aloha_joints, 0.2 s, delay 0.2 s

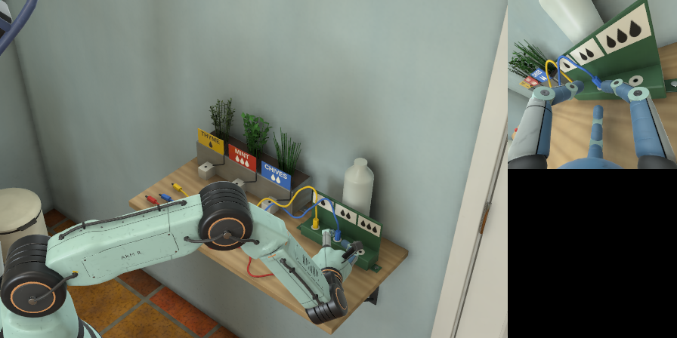R joints 20 63 79 102 72 9, 674 -17 71, 62 76 -20, 18 -38 -91, 41, tips 0 -23 146, 20 12 147, -27 29 149. Torso joints 292. Base. Camera -115 -1028 1290, 38 69 -62, 87 -49 0
[0.356, 1.100, 1.385, 1.777, 1.263, 0.164, 0.29, 0.000, -0.023, 0.146, 0.020, 0.012, 0.147, -0.027, 0.029, 0.149, 0.292, 0.000, 0.000, 0.000]

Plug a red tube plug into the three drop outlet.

[0.360, 0.942, 1.368, 1.314, 1.048, 0.440, 0.22, 0.000, -0.023, 0.147, 0.020, 0.012, 0.146, -0.020, 0.012, 0.147, 0.292, 0.000, 0.000, 0.000]
